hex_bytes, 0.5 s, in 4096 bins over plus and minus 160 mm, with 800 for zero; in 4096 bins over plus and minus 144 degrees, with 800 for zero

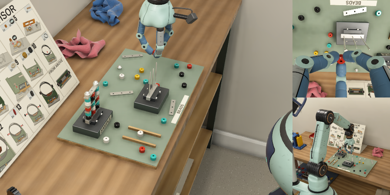R 49 652 1027, 1 100 1, -76 1 -66, 9, tips 0 -12 146, 11 6 146, -12 6 146. Base. Camera 815, 2 62 78, 100 -4 0

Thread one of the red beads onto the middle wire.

8DF8F48667FF80580DFFF800800800800800800800800800800800800
